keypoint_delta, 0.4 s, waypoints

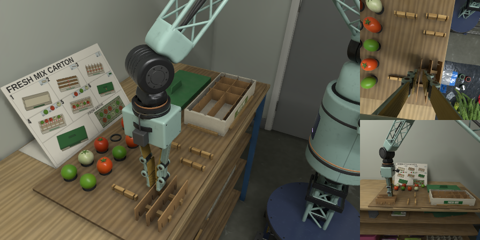R -64 613 577, 0 100 0, 87 0 -48, 18. Base. Camera 695, 0 58 82, 100 -1 0

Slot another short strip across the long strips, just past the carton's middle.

R500502500500500500500500500 B500500500
